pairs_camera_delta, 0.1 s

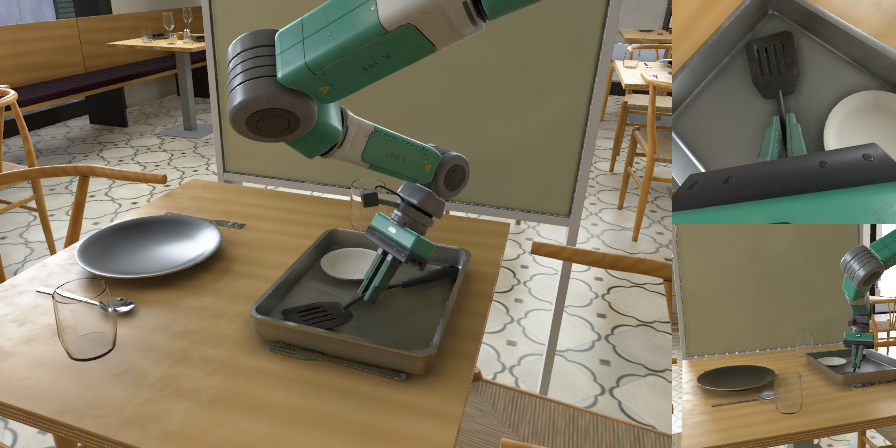R 53 110 911, -49 87 7, -52 -35 78, 8. Base. Camera 497, 0 -91 -41

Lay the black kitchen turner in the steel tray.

position x=+0 y=+1 z=+0 rotation rx=+0.0 ry=+0.2 rz=-0.5 grip=+12 | base forward=+0 left=+0 turn_left=+0.0
